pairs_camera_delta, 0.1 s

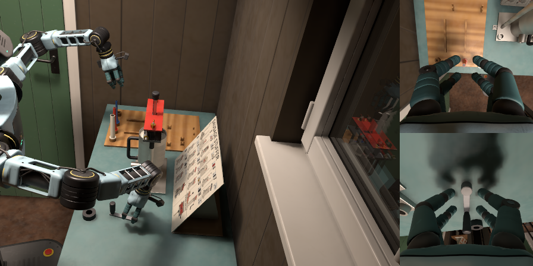R -253 297 1376, -38 73 57, -21 53 -82, 38, tips 19 -27 131, 19 27 131, -19 27 131, -19 -27 131. L -365 -222 1649, 22 79 58, 8 58 -81, 20, tips 19 18 131, 19 -18 131, -19 -18 131, -19 18 131. Base. Camera 1870, 13 -81 -57

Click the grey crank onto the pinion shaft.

R: position x=-6 y=+12 z=+9 rotation rx=+0.1 ry=+0.1 rz=-0.1 grip=+1 thumb thumb_x=+0 thumb_y=+0 thumb_z=+0 index index_x=+0 index_y=+0 index_z=+0 middle middle_x=+0 middle_y=+0 middle_z=+0 ring ring_x=+0 ring_y=+0 ring_z=+0 | L: position x=+0 y=+0 z=+0 grip=+1 thumb thumb_x=-1 thumb_y=+0 thumb_z=+0 index index_x=+0 index_y=+0 index_z=+0 middle middle_x=+0 middle_y=-1 middle_z=-1 ring ring_x=+0 ring_y=+0 ring_z=+0 | base forward=+0 left=+0 turn_left=+0.0
